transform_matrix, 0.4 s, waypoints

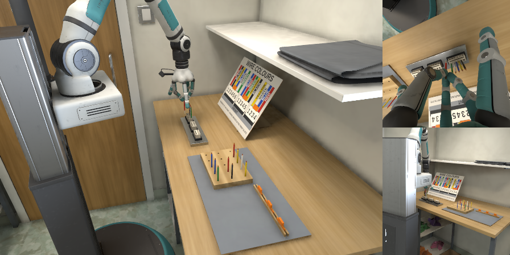R 493 157 154, 0 -1 -100, 100 2 0, 0, tips 0 -8 146, 96 -31 142, 5 6 147, -6 6 147, -100 -32 140. Base. Camera 23 -912 630, 37 80 -48, 90 -44 -4
matrix: -0.018 1.000 0.003 0.493 1.000 0.018 -0.007 0.157 -0.007 0.003 -1.000 0.154; gripper: 0.000; thumb: 0.000 -0.008 0.146; index: 0.096 -0.031 0.142; middle: 0.005 0.006 0.147; ring: -0.006 0.006 0.147; little: -0.100 -0.032 0.140
base: 0.000 0.000 0.000

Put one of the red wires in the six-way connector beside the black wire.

matrix: -0.017 1.000 0.003 0.530 1.000 0.017 0.001 0.210 0.000 0.003 -1.000 0.135; thumb: 0.000 -0.001 0.141; middle: 0.000 -0.001 0.142; ring: 0.000 0.000 0.141; little: -0.099 -0.032 0.141
